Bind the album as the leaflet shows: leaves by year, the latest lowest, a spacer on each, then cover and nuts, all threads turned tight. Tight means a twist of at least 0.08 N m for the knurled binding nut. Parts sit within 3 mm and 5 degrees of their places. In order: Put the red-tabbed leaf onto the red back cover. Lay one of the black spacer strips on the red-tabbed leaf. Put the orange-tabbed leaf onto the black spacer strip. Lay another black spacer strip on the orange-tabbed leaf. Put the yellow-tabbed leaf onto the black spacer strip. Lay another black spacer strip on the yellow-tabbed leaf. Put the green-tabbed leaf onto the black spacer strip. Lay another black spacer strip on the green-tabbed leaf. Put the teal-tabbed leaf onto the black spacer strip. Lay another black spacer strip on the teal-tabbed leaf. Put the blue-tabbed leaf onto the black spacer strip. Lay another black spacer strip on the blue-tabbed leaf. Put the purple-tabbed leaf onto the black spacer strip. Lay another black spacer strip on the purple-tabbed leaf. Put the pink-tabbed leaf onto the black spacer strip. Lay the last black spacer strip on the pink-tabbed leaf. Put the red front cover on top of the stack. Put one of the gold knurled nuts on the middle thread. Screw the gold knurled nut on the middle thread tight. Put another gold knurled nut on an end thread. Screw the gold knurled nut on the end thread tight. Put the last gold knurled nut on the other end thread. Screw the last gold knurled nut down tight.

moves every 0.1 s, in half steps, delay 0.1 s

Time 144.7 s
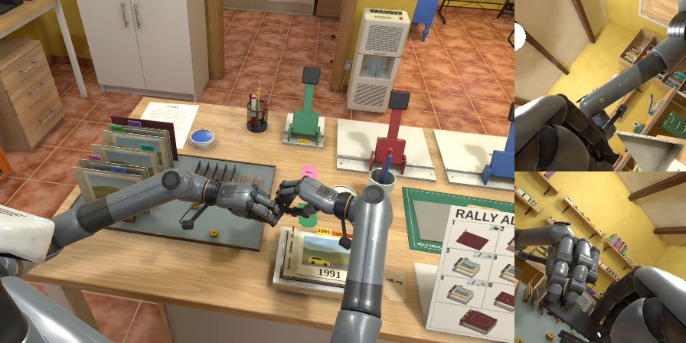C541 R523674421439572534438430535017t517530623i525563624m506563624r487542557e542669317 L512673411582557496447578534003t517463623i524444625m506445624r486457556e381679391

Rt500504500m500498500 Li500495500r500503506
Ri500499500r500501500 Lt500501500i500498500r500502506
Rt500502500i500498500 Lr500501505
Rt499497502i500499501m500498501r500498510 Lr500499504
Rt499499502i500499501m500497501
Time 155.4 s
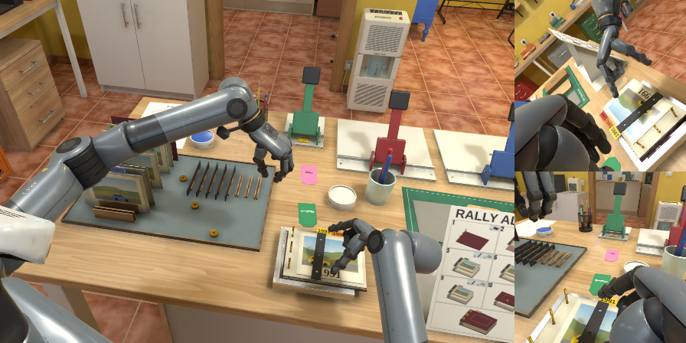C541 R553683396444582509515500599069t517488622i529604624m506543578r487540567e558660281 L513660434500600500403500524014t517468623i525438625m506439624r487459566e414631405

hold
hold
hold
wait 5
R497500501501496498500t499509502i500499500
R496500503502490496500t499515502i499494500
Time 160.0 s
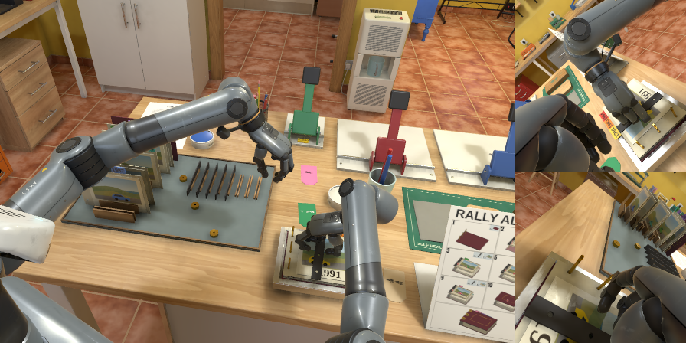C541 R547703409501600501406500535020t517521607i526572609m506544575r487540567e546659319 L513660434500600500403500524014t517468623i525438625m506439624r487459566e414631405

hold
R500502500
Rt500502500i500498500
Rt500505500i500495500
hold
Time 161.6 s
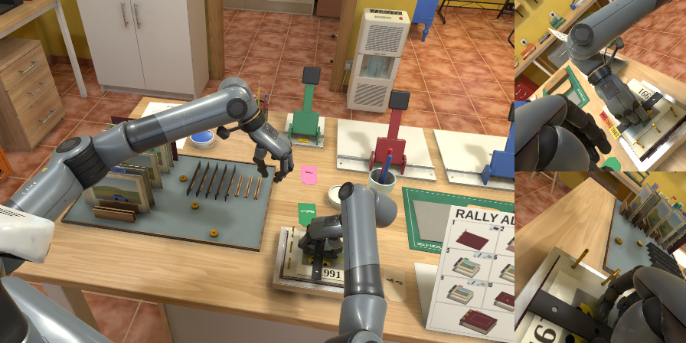C541 R547706409501600501406501535009t517528608i525562609m506544574r487540565e546660319 L513660434500600500403500524014t517468623i525438625m506439624r487459566e414631405

Ri500495498m500500497r500500497
Rm500500497r500500497
hold
Rt501505498m500500497r500501498
R498496499t501508497i499492496m500500497r500501498
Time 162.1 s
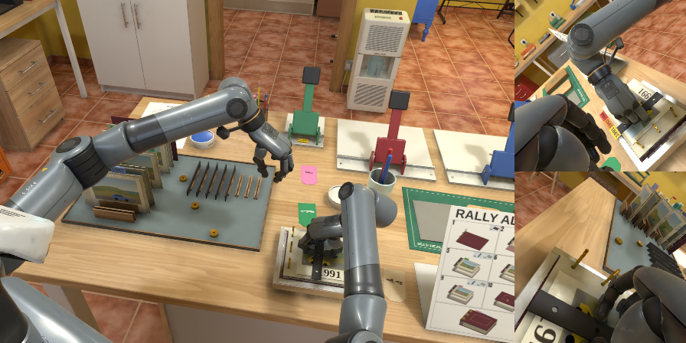C541 R547705409501600501406501535008t517528608i525562609m506544569r487540561e546660319 L513660434500600500403500524014t517468623i525438625m506439624r487459566e414631405

R498490499t501509496i499491495m500500497r500501498
R500484500t501510496i499490495m500500497r500501498
R500480500m500501498r500501498
R501482498m500501498
R500486500r500501499
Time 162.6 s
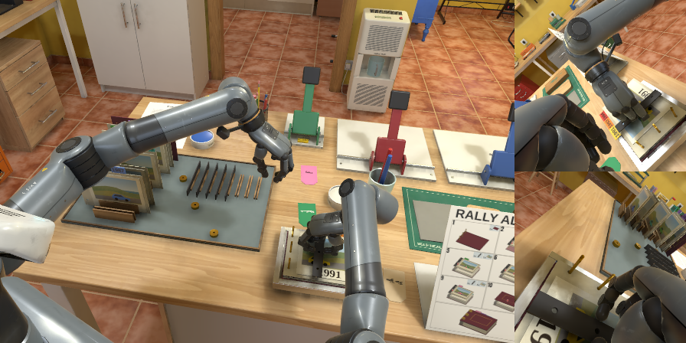C541 R547702409501600501406501535009t517528608i525562609m506545564r487542557e546659319 L513660434500600500403500524014t517468623i525438625m506439624r487459566e414631405

R500478500
R497468501
R492456503500498500500
R482452504498498499500
R457460505498494499500
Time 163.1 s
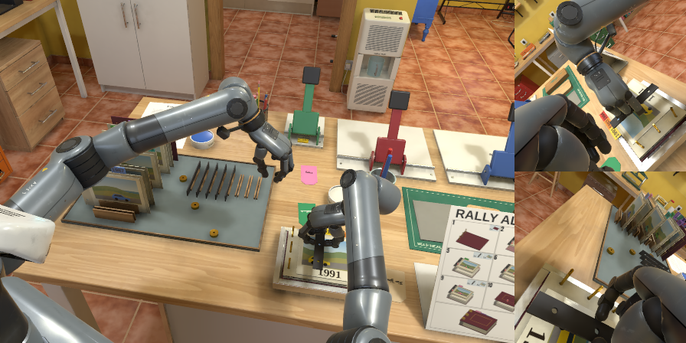C541 R545694409501600501406501534009t517528608i525562609m506545563r486543557e547656319 L513660434500600500403500524014t517468623i525438625m506439624r487459566e414631405

R433470508497492501500
R432478510499492502500e495496511
R444482509
R463500506
R480518503500498500500
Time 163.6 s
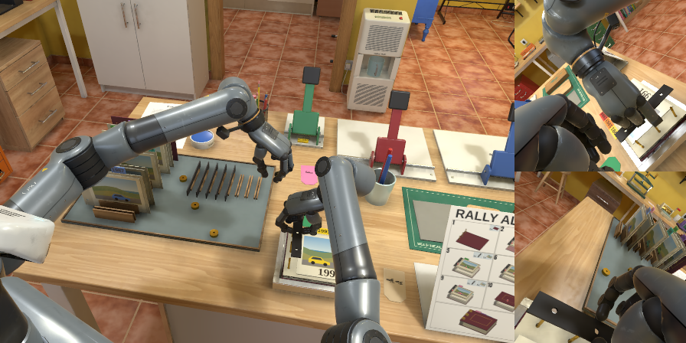C541 R530687411501600500404501529009t517528608i525562609m506545563r486543557e546655321 L513660434500600500403500524014t517468623i525438625m506439624r487459566e414631405

R493522501
R497516501
hold
hold
hold
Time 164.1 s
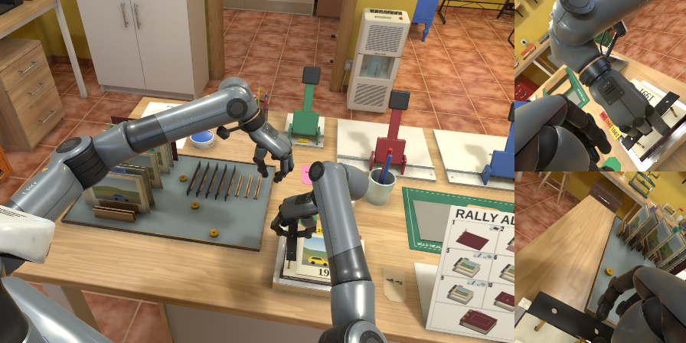C541 R529691412501600500404501528009t517528608i525562609m506545563r486543557e545657322 L513660434500600500403500524014t517468623i525438625m506439624r487459566e414631405

R500506500500502500500
R500512500500506500500
R500516500500506500500
R501514498500506500500
hold
R500502500
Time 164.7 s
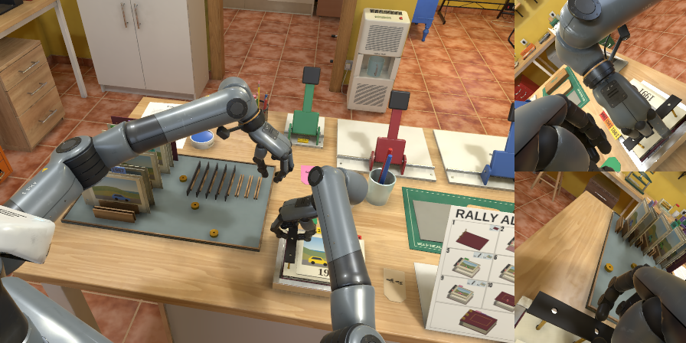C541 R529694412501600500405501532009t517528608i525562609m506545563r486543557e545658320 L513660434500600500403500524014t517468623i525438625m506439624r487459566e414631405

hold
hold
R500504500
R500506500499498502500
R500508500
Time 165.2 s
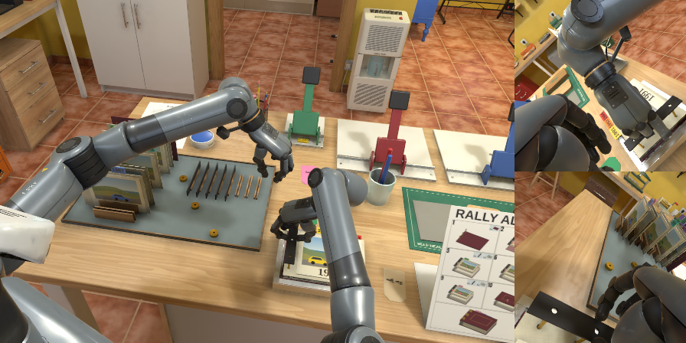C541 R529695412501600499405501533009t517528608i525562609m506545563r486543557e545659320 L513660434500600500403500524014t517468623i525438625m506439624r487459566e414631405

R500508500
R500510500
R500508500
hold
hold
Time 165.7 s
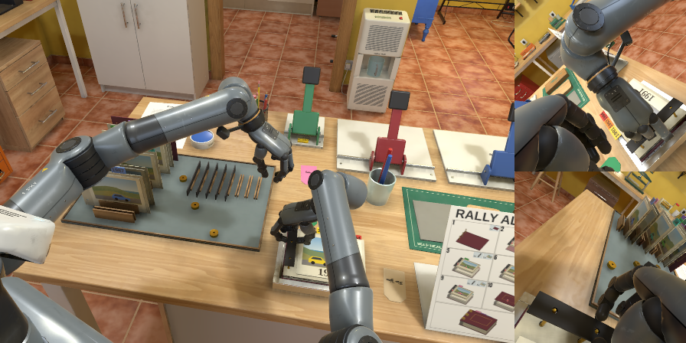C541 R529697412500600499405500532009t517528608i525562609m506545563r486543557e544659321 L513660434500600500403500524014t517468623i525438625m506439624r487459566e414631405

hold
R500508500 L490502506500496500500
R500518500 L478502516501488498500
R498526499 L459504531501478498500
R498528499 L444504543501472498500
R498528499 L435506548501468498500e430500509
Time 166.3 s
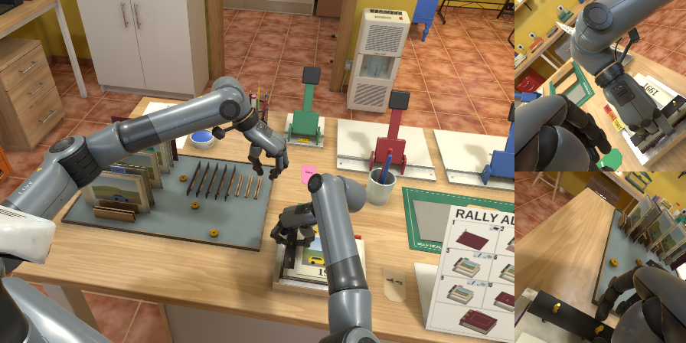C541 R529700412500600499405500532009t517528608i525562609m506545563r486543557e544661321 L508660438500600500401500515014t517468623i525438625m506439624r487459566e408632406

R500522500t502508497i499492497 L432508548501466498500
Rt501503499i500497499 L430508549501464498500
R500502500t500499500i500501500 L428508548499464497500
Rt500498500i500502500 L428506548499464497500
Rt500497500i500503500 L426508547500464500500
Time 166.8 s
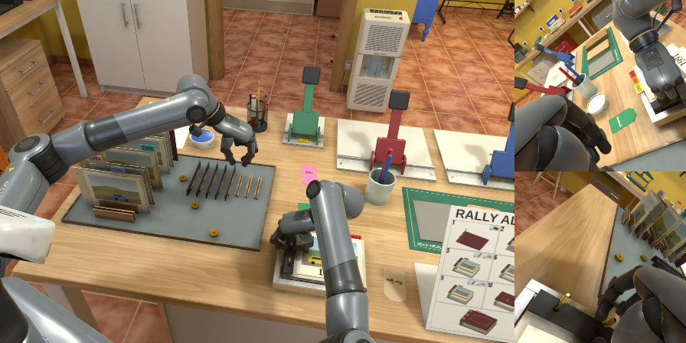C541 R529705412500600499405500532009t517528608i525562609m506545563r486543557e543663320 L489662451501600501401502483014t517468623i525438625m506439624r487459566e389633407

R500492500t500494500i501507500m500499504r500499503 L424510547500466500500e442494490
R501484498499502502500t500493501i501509500m500498507r500498506 L422510547500464500500e439494487
R505468496498508504500t500496500m500498507r500498507 L420510547501464498500e446492486
R510456494495514504500m500500506r500499505 L422510543501466498500
R516454490494522508500m500501505r500499504 L424506542500466500500
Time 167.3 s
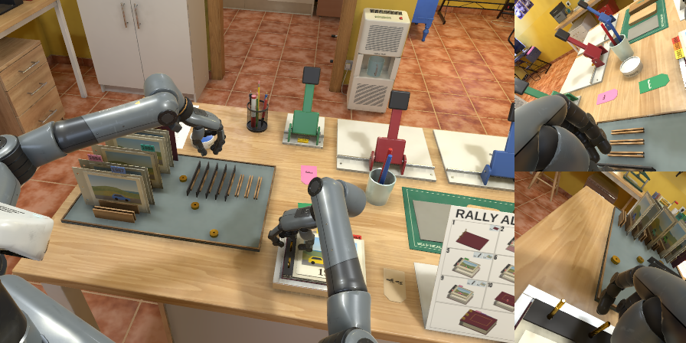C541 R529701411499600498406499534020t517520608i526571609m506543570r487541562e544661320 L468665464502600501413502451014t517468623i525438625m506439624r487459566e373632404

R521456490494528512500e519484476 L427502541502464501500
R523468487491532513500 L428502539503464499500
R523472487491534513500 L431498539503464499500
R523482485491534513500 L431498539501464498500
R524484488493532514500 L432496540501466498500
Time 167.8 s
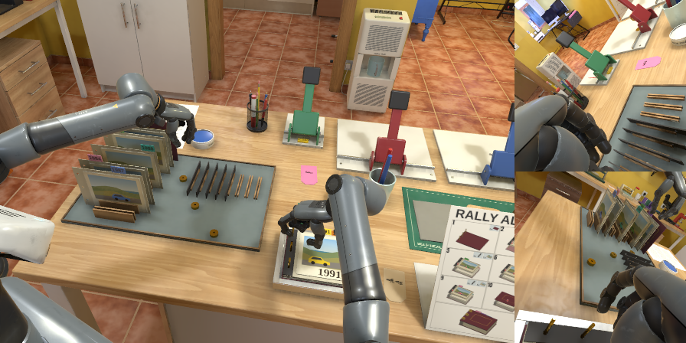C541 R534691408487599493419493558021t517520608i526572610m506544574r487540566e549659314 L448666475502600503434503425014t517468623i525438625m506439624r487459566e362630400

R523486487493532514500 L436492537503466499500
R523486487491532513500 L437490535503464499500
R522490484491532513500 L437490535503464499500
R523490487493532514500 L437492535503464499500
R523492487491532513500 L440498534503466499500
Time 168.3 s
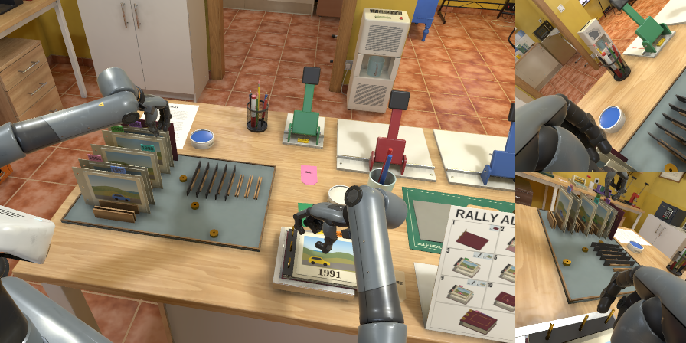C541 R540687405472596492442490581021t517520608i526572610m506544575r487540566e553661305 L430664485502600505462505408014t517468623i525438625m506439624r487459566e357629397

R523492487491532513500 L445506532503470499500
R523494485492534512500 L460514525503478499500
R522496484492534512500 L477516513502486501500
R522494484493532514500 L493512505
R523496485493532514500
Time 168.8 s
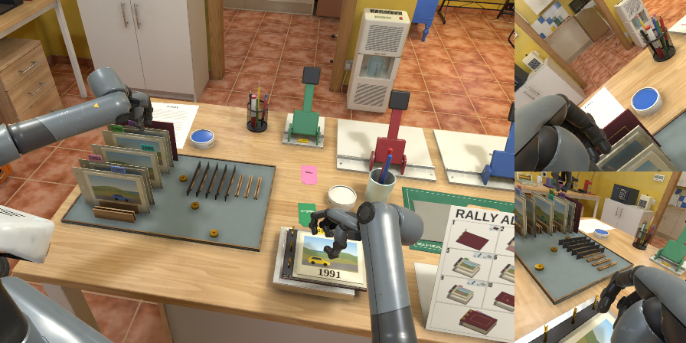C541 R545685401459591496471491595021t517520608i526572610m506544575r487540566e555662295 L418666492501600507486507401014t517468623i525438625m506439624r487459566e356630396

R523496485493532514500 L500500500500500500500
R522498484491532513500
R521498486491532513500
R518498487492530512500
R515498488494524508500
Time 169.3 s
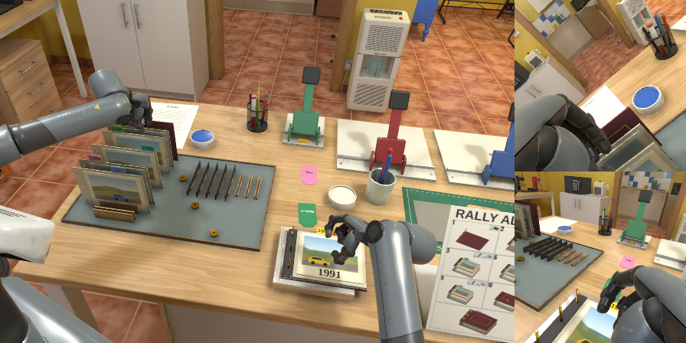C541 R551684397447585504502497600021t517520608i526572610m506544575r487540566e557662285 L418666493501600507486507401014t517468623i525438625m506439624r487459566e356630397

R511498492496516507500e504492479
hold
R501502498499502502500
hold
hold
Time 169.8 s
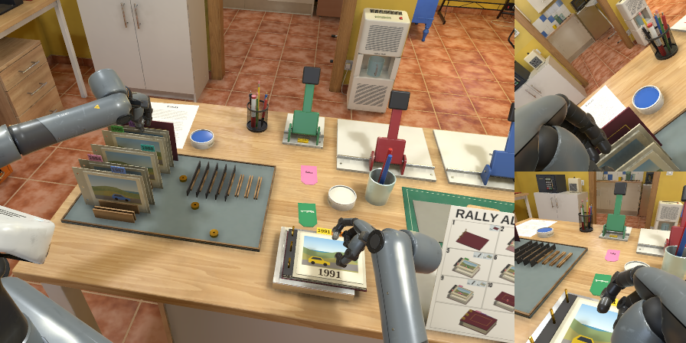C541 R553683396443582509515500599021t517520608i526572610m506544575r487540566e557661281 L418666493501600507486507401014t517468623i525438625m506439624r487459566e356630397

hold
Rt500498503i500503505m500500504
Rt500490511i501514513m500502521
Rt500477515i502526514m500523542
Rt500473510i502527507m500555543
Rt500478502m500553526
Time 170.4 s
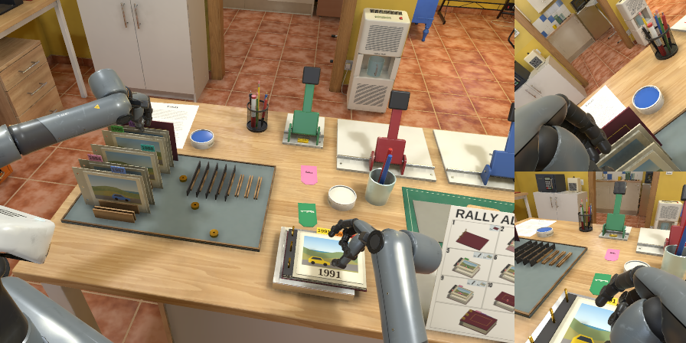C541 R553683396443582508515500599055t516504622i528595625m506555609r487540566e557661281 L418666493501600507486507401014t517468623i525438625m506439624r487459566e356630397

Ri501506499m500535508
Ri500502499m500517499
Ri500501500m500509499
hold
hold
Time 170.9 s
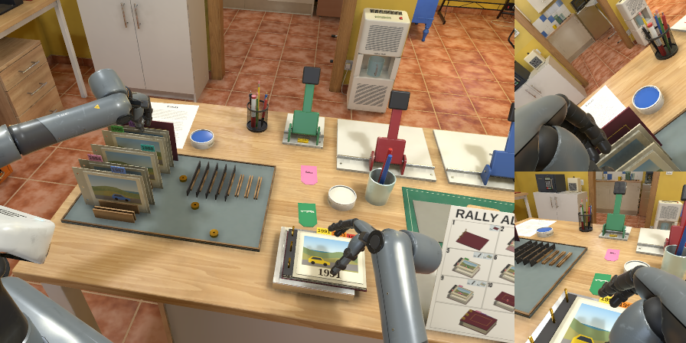C541 R553683396443582509515500599096t516488622i529606623m506606625r487540566e557661281 L418666493501600507486507401014t517468623i525438625m506439624r487459566e356630397

hold
L500512500
L499526502
L498542504501498498500e496508498
L498550504e496508498
L499544502
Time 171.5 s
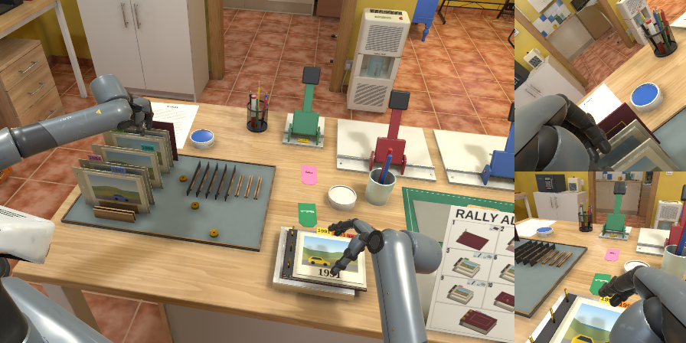C541 R553683395443582509515500599096t516487622i529606623m506607625r487540566e557661281 L418671493502600507487507401014t517468623i525438625m506439624r487459566e356632396

R500498500 L499532502
L499516502
L500506500
hold
Lt500498500i500502500m500503500
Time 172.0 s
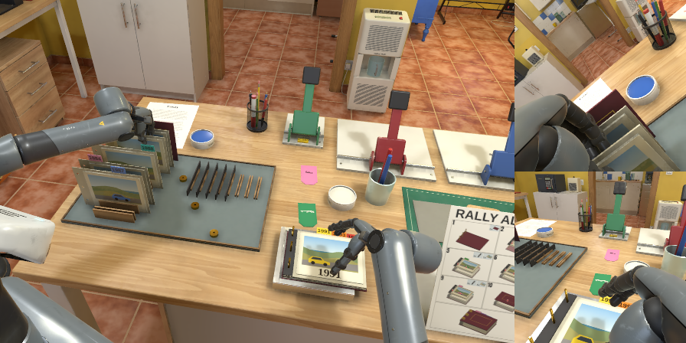C541 R553683396443582509515500599096t516487622i529606623m506607625r487540566e557661281 L417679494502600507487507401014t517468623i525438625m506439624r487459566e356634396

Lt500496500i500505500m500505500
Lt500496500
Lt500496500i500505500m500505500
Lt500496500i500505500m500501500
Lt500496500i499505500
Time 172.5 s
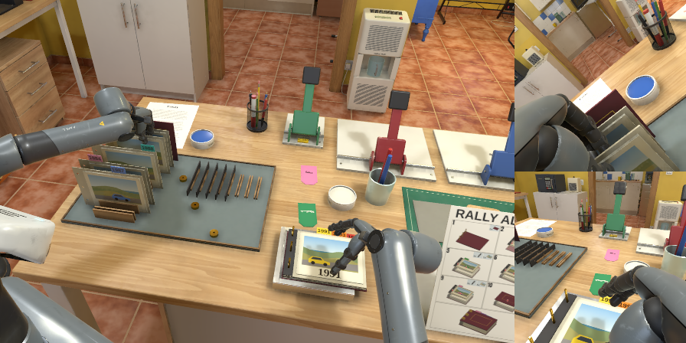C541 R553683396443582508515500599096t516487622i529606623m506607625r487540566e557661281 L417679494502600507487507401004t517464623i524443625m506443625r487459566e356634396

Lt500501500i500501499m500502499
Lt501489496i499507497m500508497r500500499
Rt500509502i500498501m500497500 Lt503477490i499513494m500513494r500500497
R503494499503500504500t500515502i499492501m500492500 L501494498t504469484i499517492m500516491
R506486501504502509500t500517501i499489501m500488500 L501486498t505470485r500500497
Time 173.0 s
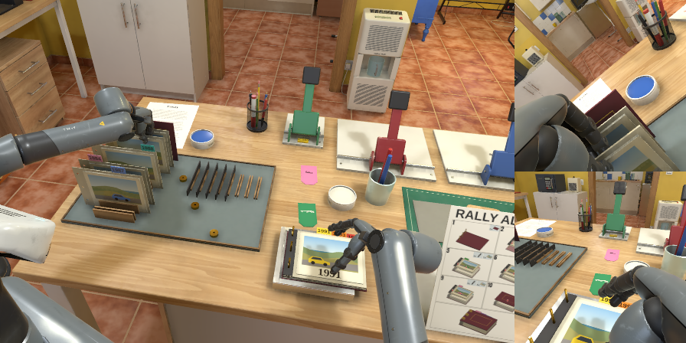C541 R553683396443582509515500599096t516492623i529605624m506605625r487540566e557661281 L417679494502600507487507401000t517461623i524445624m506445624r487459564e356634397

R511474501506502519500t500512500i499489500m500488500 L504468500m500516491r500500497
R512466499509502527500t500511500i499493499m500488500 L508448497
R513464500511502531500t500513500i499492499m500488500 L513432496r500500497
R516466499512502533500t500516500i499489500m500488500 L518418496
R516466499511502535500t500514500i499489500m500488500 L532414490500500496500r500499497
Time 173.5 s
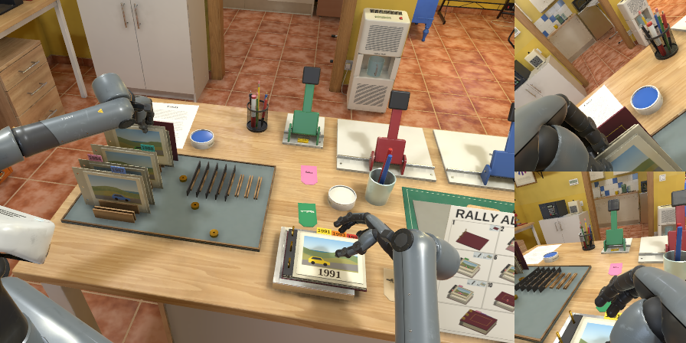C541 R556675396427567516518496598056t517514624i527588625m506586625r487540566e557663282 L420667493502600507487507401000t516461623i524445624m506445624r487459560e357631397

R514470498511502535500t500509500i499488500m500488500 L549420478503502490500
R515472497512502533500t500508500i499488500m500488500 L567440465505504482500e503482499
R516476495510500532500t500508500i499488500m500488500 L577460456506506476500r500499498
R516478495510500532500t500502500i499488500m500489500 L582478450507508474500
R516478495512500533500t500502500i499494500m500494500 L584488446507508472500
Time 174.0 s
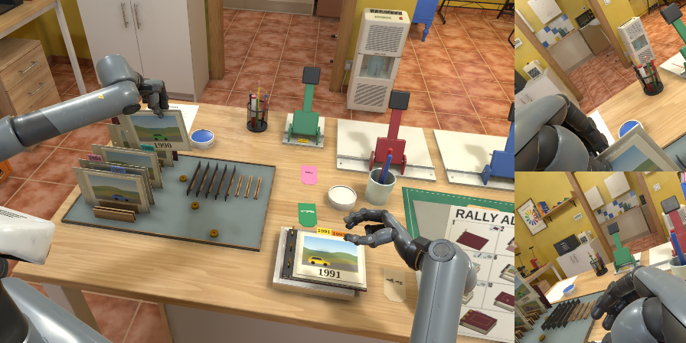C541 R559666396410539522521491597021t517530624i525569625m506566625r487540566e555668284 L437650485517598511485513402000t517460623i524445624m506445624r487458557e359627398

R518480491511498535500i500498499m500499499 L584492442506508471500
R522480491511498535500t501508498i500497499m500497499r500500499 L580490440505506473500
R525480490512498533500t500502500i500498500m500499500r500500501 L579488435504506475500
R525484490512498533500t500504499i500498500m500498500r500501500 L576490431501506476500e507506504
R528486490510496532500t501510497i500495498m500495498r500501498e494502520 L572488429499506479500
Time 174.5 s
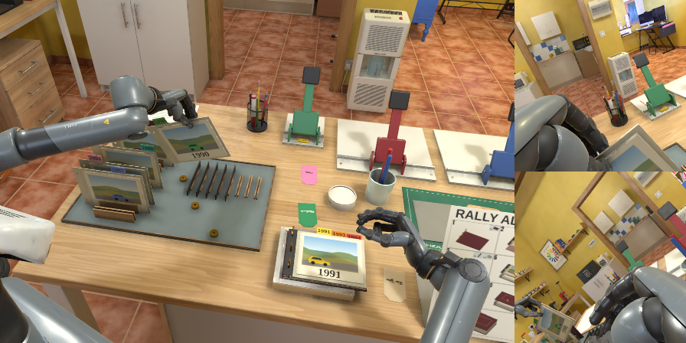C541 R565660393403506524523487597011t517534623i525562625m506561624r487540566e552672288 L460647469541590514484522404000t517460623i524445624m506445624r486457556e358630398

R531486487512496533500t500498500i500499500m500501500r500500501 L571486428498504481500
R529484488513496531500i500501501m500502501r500500501 L570484426500504482500
R522486491510496528500 L569486423499504484500
R509486496508496520500t500497501 L565484421497502485500
R495490497504498513500 L563484420496502487500
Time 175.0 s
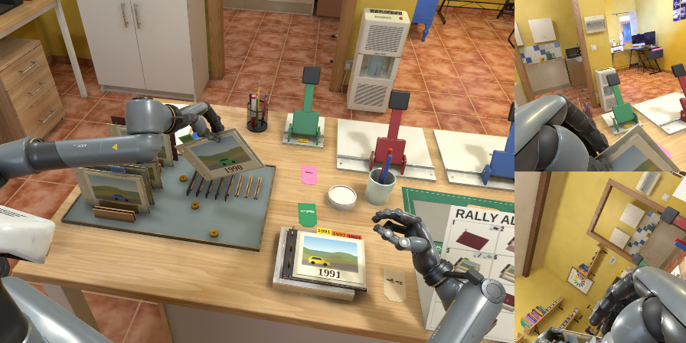C541 R572655391405476519523484596013t517532623i525562625m506561625r487541567e550674294 L479643449555582511484524404000t517460623i524445624m506445624r486457556e363633400

L563484420497504485500
R498498499 L563484420498504486500e547510518
L563484418498502486500e553512516
L562486419498502486500e560512515
L561486417498502486500e563516512
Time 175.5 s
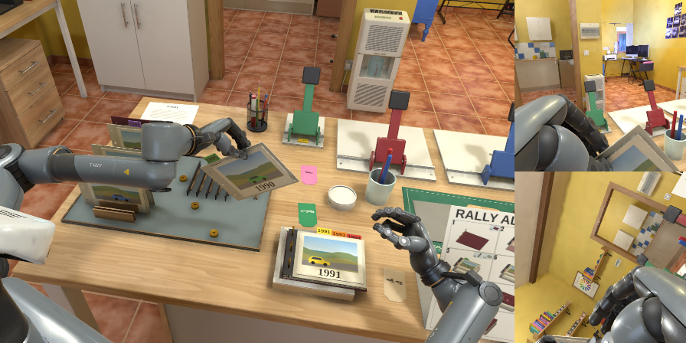C541 R571654391406472518524484596013t517532623i525562625m506562625r487541567e549675294 L497639427566575508486523404000t517460623i524445624m506446624r486457556e375638405

R498500499 L561486417498502486500e569514511
L559488416499502484500e573512506
L561492417499502484500e575512503
L564496423500502487500e580512498
L565502435501500489500e581508495
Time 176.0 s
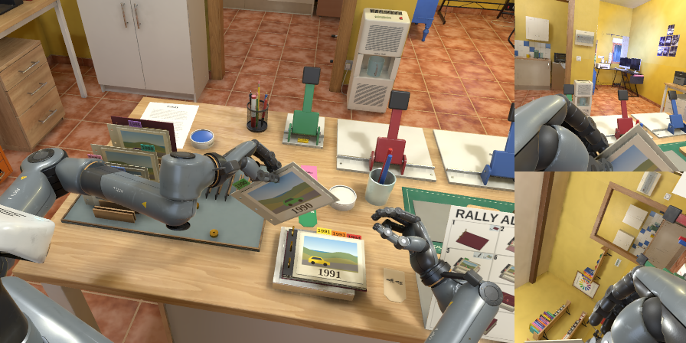C541 R571654390406472518524484596013t517532623i525562625m506562625r487541567e549675294 L514636405576565506488523404000t517460623i524445624m506446624r486457556e394641407

L553504458e564500493
L535504480
L515502492
L503502499501500498500
hold
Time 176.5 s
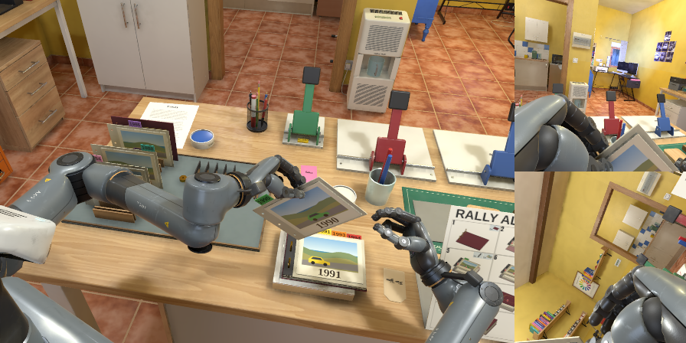C541 R571654390406472518524484596013t517532623i525562625m506562625r487541567e549675294 L525637397578562507489524404000t517460623i524445624m506446624r486457556e408642405

hold
R490498502
R476494503
R461488507498498499500
R453486508
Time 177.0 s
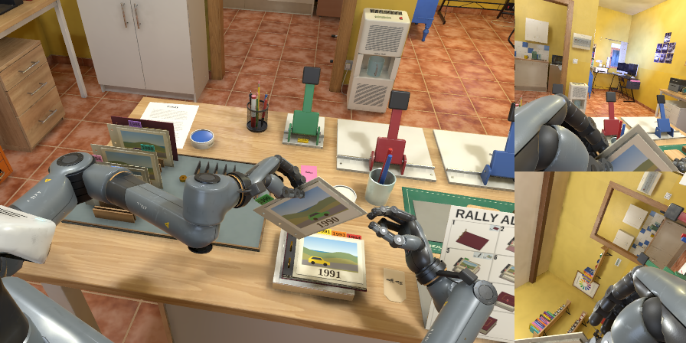C541 R568653391406472518523484596013t517532623i525562625m506562625r487541567e548677293 L525637397578562507489524404000t517460623i524445624m506446624r486457556e408642405

R459488506
R471492503
R486494502
hold
hold
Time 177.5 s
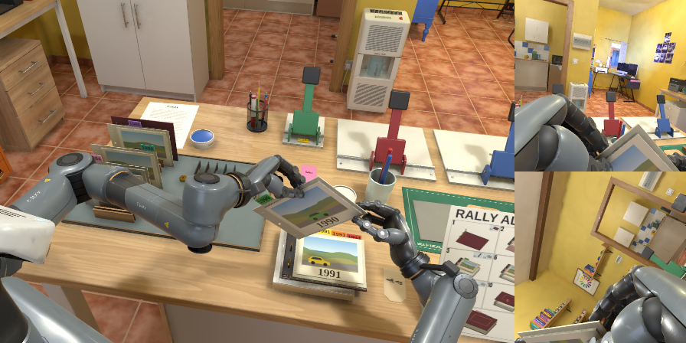C541 R560651392405473518523484596013t517532623i525562625m506562625r487541567e547680289 L525637397578562507489524404000t517460623i524445624m506446624r486457556e408642405

Rt500503500i500496500m500497500
Rt500505500i499494500m500495500
Rt500505500i499494500m500495500
Rt500505500i499494500m500494500
Rt500504500i499495500m500494500
Rt500505498i500496498m500497498
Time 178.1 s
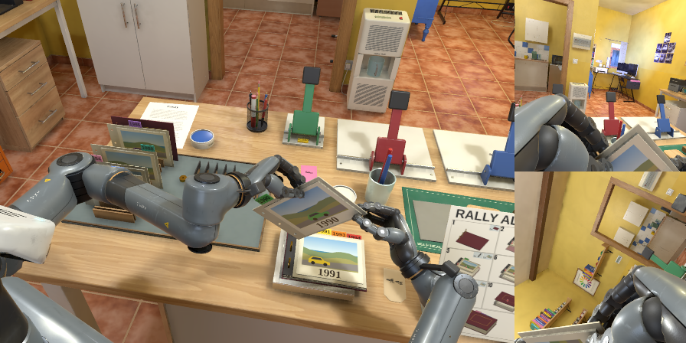C541 R560651392406473518523484596003t517536624i524556625m506556625r487541567e547680289 L525637397578562507489524404000t517460623i524445624m506446624r486457556e408642405

R497500501t502518492i499491495m500493495r500500498
Rt504530486i499486493m500488492r500500497
Rt505531484i499484492m500486492r500500497 Lt504478490i499513494m500511494
Rt505530485i499483492r500500497 Lt501492497i500505498m500504498
Rr500500497 Lt500501500i500499500m500499500
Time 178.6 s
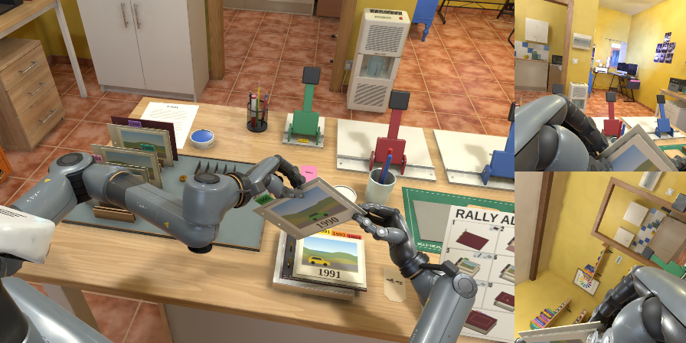C541 R560651393405473518523484596000t517539623i524554624m506554624r487541564e547680289 L525637397578562507489524404000t517461623i524445624m506446624r486457556e408642405

Rr500500497 Lt500501500i500499500
Rr500500497 Lt500501500i500498500m500498500
Lt500501500i500498500m500498500
Rr500501497 Lt500503500i500496500m500496500
Lt500503500i500497500
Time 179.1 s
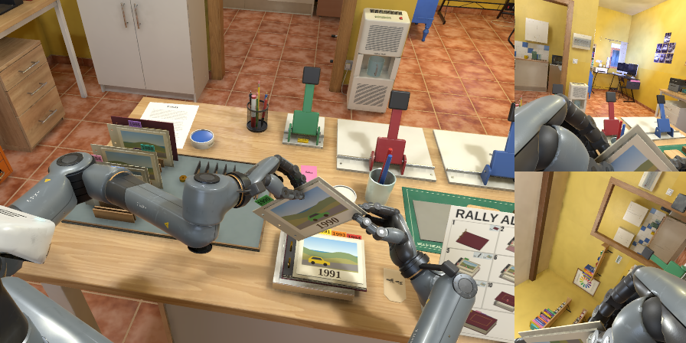C541 R560651392406473518523484596000t517539623i524554624m506554624r487541559e547680289 L525637397578562507489524404005t517464623i524442625m506443624r486457556e408642405

hold
Rr500501499
L498498499
L487490498499502502500
L478482500501506503500
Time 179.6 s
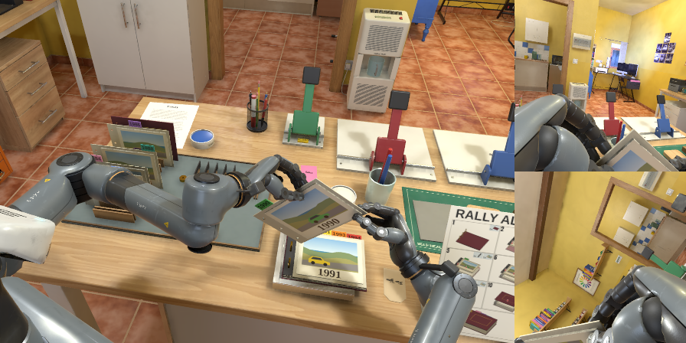C541 R560651392405473518523484596000t517539623i524554624m506554624r486542557e547680289 L525636397578562507489524404011t517466623i525439625m506440625r486457556e408642405

L472478506506514510500m500499500r500501503
R501500498 L475478510509522518500t500501500r500502506
R506504496496502500500 L484486510511526522500r500502506
R514512491489504503500 L495494511511528522500i500499500r500501506
R518518482481506506500e509492460 L503498511511528522500r500500505
